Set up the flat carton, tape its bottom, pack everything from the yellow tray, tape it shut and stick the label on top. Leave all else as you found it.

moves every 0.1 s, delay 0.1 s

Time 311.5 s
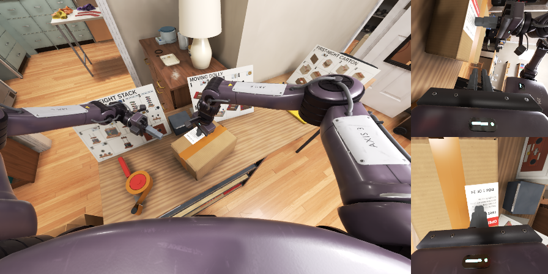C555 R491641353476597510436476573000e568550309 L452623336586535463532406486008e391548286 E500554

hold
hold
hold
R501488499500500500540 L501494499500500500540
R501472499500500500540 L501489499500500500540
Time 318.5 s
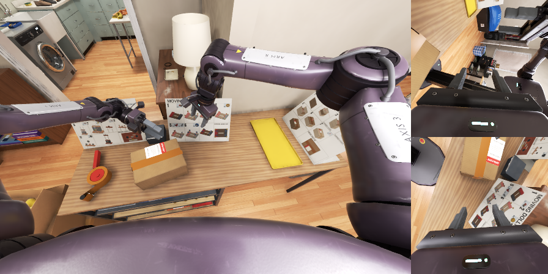C554 R492614353477597511435477573059e573537307 L453619336587534464531406487060e392545285 E500554

B510462516
B512455519
B514449522
B515445524
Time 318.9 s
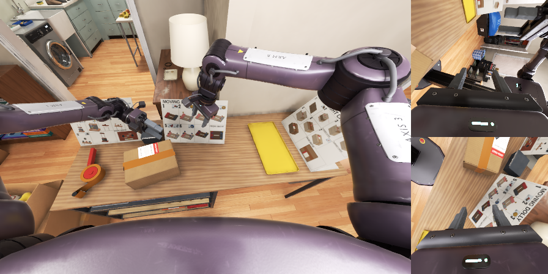C555 R492614353476597510436476573059e571537307 L453618336586535463532406487060e390545284 E500554

B516441526
B517437528
B518435529
B518435529
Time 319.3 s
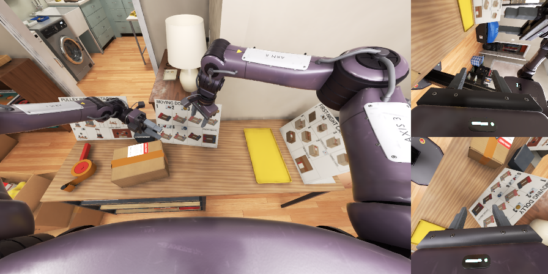C555 R492614353476597510436476573059e572537307 L452618336587534463532406487060e390545284 E500554

B518435528
B518436528
B517439527
B516443526
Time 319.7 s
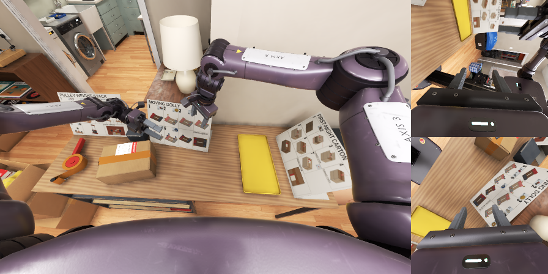C555 R491614353476597510436476573059e570537307 L452618336586534463532406487060e389545284 E500554

B514447523
B512453520
B511460518
B509467515
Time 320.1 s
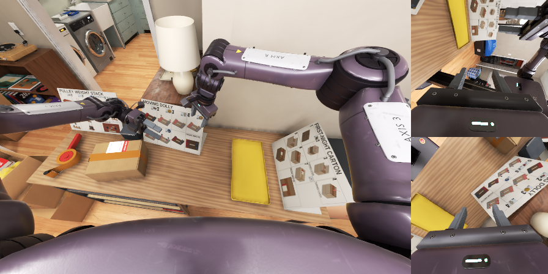C555 R491614353476596510436476573059e570537307 L451618336586535463532406487060e388545284 E500554

B506475511
B504484507
B502493503
hold
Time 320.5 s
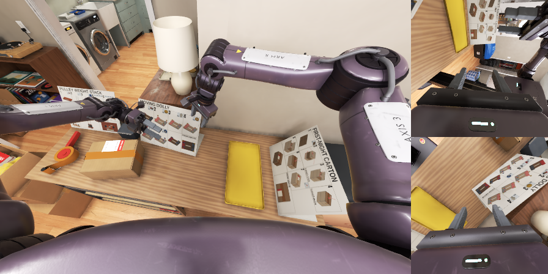C555 R491614353476596510436476573059e570537306 L451618336586535463532406487060e388545283 E500554

hold
hold
hold
hold
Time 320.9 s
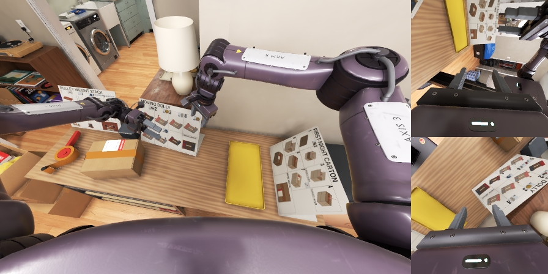C555 R491614353476597510436476573059e571537307 L452618336587534463531406487060e390545284 E500554

hold
hold
hold
hold
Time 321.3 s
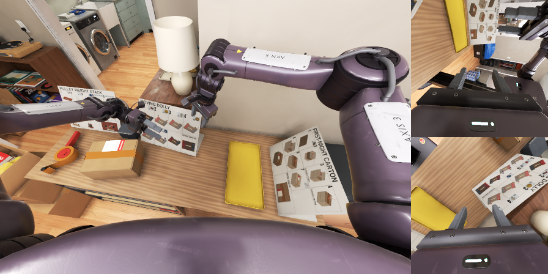C555 R491614353476597510436476573059e571537307 L452618336586534463532406487060e389545284 E500554

R517502494496507503491
R535505490491514506500
R552508487487520509500
R561509485484525510500
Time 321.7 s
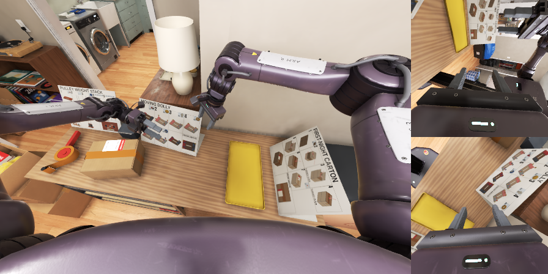C555 R505617350470595504453481586050e586541303 L452618336587534463532406487060e390545284 E500554

R563510483484527510500
R561510483485527509500
R560509483485528509500
R560508484485529509500
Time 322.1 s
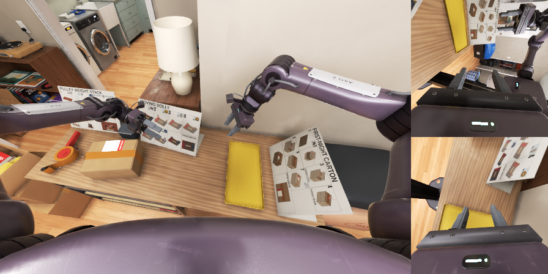C555 R531621343456590498495500600050e609550288 L452618336586534463532406487060e389545284 E500554

R561509484486530509500
R562508484488530508500
R562508484489530508500
R561507483489530508500
